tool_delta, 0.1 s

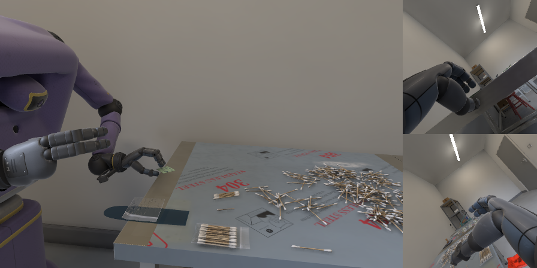R -186 135 468, 70 -1 72, 68 -31 -67, 83, tips 17 -11 104, 26 92 107, 7 92 107. L -123 327 871, 89 43 -12, -43 90 5, 22, tips 16 -21 105, 26 -59 107, 7 -59 107. Camera 332, 1 24 97, 100 -4 0

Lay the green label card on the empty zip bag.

R500500500 L500500500500500500494t501495500i500505500m500505500
